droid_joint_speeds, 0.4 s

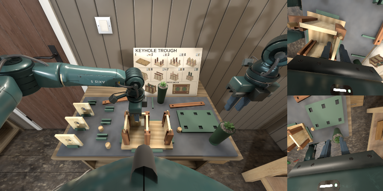R joints 96 74 -89 119 -85 95 -135, 378 -325 230, 0 0 -100, 0 -100 0, 28. L joints 88 20 -102 99 -94 78 -10, 421 31 115, 1 -1 -100, 100 1 1, 28. Torso joints 445. Base. Head 0 45. Camera 111 0 555, 71 0 -71, 0 -100 0

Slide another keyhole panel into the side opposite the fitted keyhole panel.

[0.00, 0.00, 0.00, 0.00, 0.00, 0.00, 0.00, 0.74, 0.09, 0.05, 0.07, 0.07, 0.09, 0.09, 0.00, 0.74, 0.000, 0.000, 0.000, 0.000, 0.00, 0.00]
